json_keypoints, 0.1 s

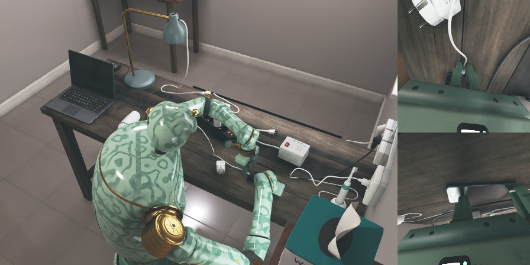R 544 67 844, 36 47 -81, -80 60 0, 0. L 460 175 833, 3 -3 -100, 73 69 1, 11. Base. Camera 147 -785 2029, 8 71 -70, 99 -13 -2
{"right": {"points": [501.0, 10.8, 940.5, 552.1, 61.4, 843.9, 536.1, 73.5, 843.9]}, "left": {"points": [455.7, 178.8, 952.8, 470.8, 186.1, 833.0, 448.4, 164.9, 832.9]}, "base": [0.0, 0.0, 0.000]}

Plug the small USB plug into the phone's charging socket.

{"right": {"points": [503.0, 12.2, 930.5, 552.6, 61.6, 832.5, 536.7, 73.7, 832.6]}, "left": {"points": [457.7, 177.9, 952.3, 469.1, 181.5, 832.5, 454.3, 167.5, 832.4]}, "base": [-0.1, 0.1, 0.000]}
